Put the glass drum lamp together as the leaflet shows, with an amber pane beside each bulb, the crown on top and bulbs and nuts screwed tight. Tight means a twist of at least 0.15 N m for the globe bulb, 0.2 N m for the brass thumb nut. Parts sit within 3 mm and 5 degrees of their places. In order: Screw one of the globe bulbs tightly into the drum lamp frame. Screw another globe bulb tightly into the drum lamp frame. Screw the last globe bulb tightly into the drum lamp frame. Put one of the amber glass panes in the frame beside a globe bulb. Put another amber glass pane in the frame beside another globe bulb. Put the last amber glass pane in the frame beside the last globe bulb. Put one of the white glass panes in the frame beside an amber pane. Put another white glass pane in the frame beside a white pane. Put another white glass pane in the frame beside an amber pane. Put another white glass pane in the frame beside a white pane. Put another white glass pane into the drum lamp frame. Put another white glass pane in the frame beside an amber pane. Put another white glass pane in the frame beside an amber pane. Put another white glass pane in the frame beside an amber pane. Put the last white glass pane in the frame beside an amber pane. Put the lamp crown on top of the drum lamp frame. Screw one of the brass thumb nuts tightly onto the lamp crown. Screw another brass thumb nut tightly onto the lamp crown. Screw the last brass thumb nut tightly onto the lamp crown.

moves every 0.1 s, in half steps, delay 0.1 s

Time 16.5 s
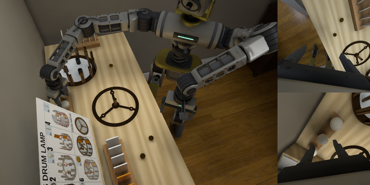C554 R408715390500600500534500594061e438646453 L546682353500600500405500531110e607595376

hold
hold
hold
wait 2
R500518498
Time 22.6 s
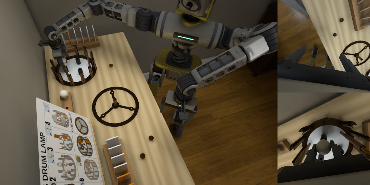C554 R390719462500600500482500598043e447647503 L546682353500600500405500531110e606595376

R500510500
R498510500
R498512500
hold
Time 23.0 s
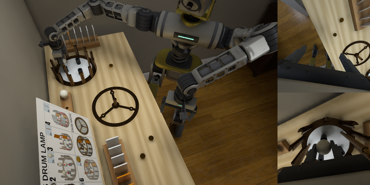C554 R390720462500600500482500598043e446647502 L546682353500600500405500531110e606595376

R498502500
hold
hold
hold
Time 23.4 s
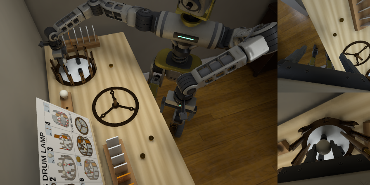C554 R390720462500600500482500598043e446647503 L546682353500600500405500531110e606596376

hold
hold
R498502500500544500500
R498502500500588500500
R498502500500606500500
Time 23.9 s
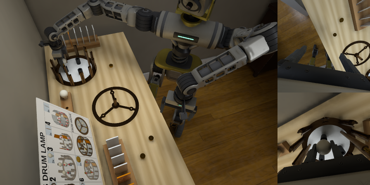C554 R390720462500600500494500600043e446647502 L546682353500600500405500531110e606595376

R498502500500606500500e500502500
R498502500500606500500
R498502500500608498500
R498502500500608498500
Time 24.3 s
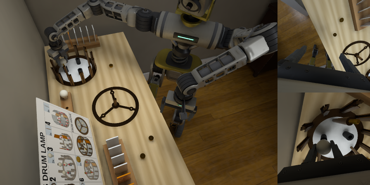C554 R390721462500600500566500575043e446647502 L546682353500600500405500531110e607596376

R498502502500608500500e500502500
R498502502500608500500
R500502502500608498500
R500504502500606498500e500502498
